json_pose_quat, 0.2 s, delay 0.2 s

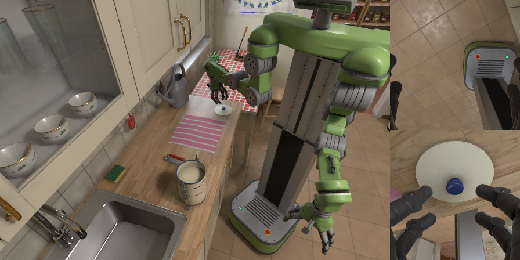R -22 -535 81, -4 42 -91, -100 -9 0, 48, tips 19 -32 146, 18 31 147, -18 32 147, -18 -32 146. L 414 329 137, 0 0 -100, 0 -100 0, 126, tips 18 74 147, 18 -74 147, -18 -74 147, -18 74 147. Base. Camera 910 357 940, -45 -60 -66, -77 64 -5
{"right": {"position": [-0.022, -0.535, 0.081], "rotation": [0.147, -0.719, 0.660, 0.160], "gripper": 0.048, "thumb": [0.019, -0.032, 0.146], "index": [0.018, 0.031, 0.147], "middle": [-0.018, 0.032, 0.147], "ring": [-0.018, -0.032, 0.146]}, "left": {"position": [0.414, 0.329, 0.137], "rotation": [0.001, -1.000, 0.000, 0.000], "gripper": 0.126, "thumb": [0.018, 0.074, 0.147], "index": [0.018, -0.074, 0.147], "middle": [-0.018, -0.074, 0.147], "ring": [-0.018, 0.074, 0.147]}, "base": [0.000, 0.000, 0.000]}

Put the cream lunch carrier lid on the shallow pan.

{"right": {"position": [-0.025, -0.503, 0.060], "rotation": [0.148, -0.719, 0.659, 0.162], "index": [0.018, 0.032, 0.147], "ring": [-0.018, -0.032, 0.147]}, "base": [0.000, 0.000, 0.001]}
